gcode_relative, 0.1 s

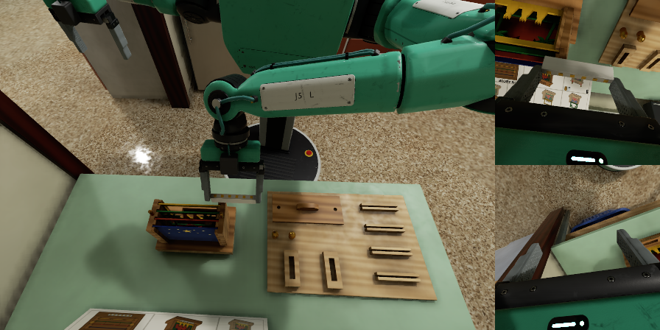R 345 -388 336, 0 0 -100, 0 100 0, 110. L 569 -11 190, 48 11 -87, -20 98 1, 99. Base. Camera 768 82 656, -51 -15 -85, -25 97 -2

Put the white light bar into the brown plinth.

T2 G91 G1 X-0.4 Y-22.8 Z0.5 A0.0 B0.0 C0.0 S89.0
